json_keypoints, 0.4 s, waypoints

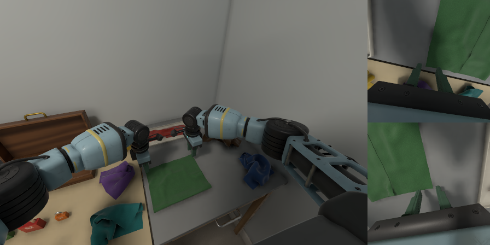R 590 -200 863, -1 0 -100, 100 9 -1, 36. L 570 26 861, 0 0 -100, -99 -10 0, 36. Base. Head -17 37. Camera 159 -26 1397, 76 -24 -60, -30 -96 0
{"right": {"points": [591.1, -200.5, 983.2, 562.2, -203.0, 863.4, 617.9, -197.8, 863.0]}, "left": {"points": [569.9, 26.4, 981.5, 541.8, 23.5, 861.6, 597.5, 29.1, 861.4]}, "base": [0.0, 0.0, 0.000], "head": [-0.300, 0.650]}

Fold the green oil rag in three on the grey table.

{"right": {"points": [589.8, -197.5, 954.7, 560.8, -200.1, 835.0, 616.5, -194.8, 834.5]}, "left": {"points": [563.4, 21.1, 954.2, 535.5, 19.2, 834.2, 591.2, 24.8, 834.2]}}
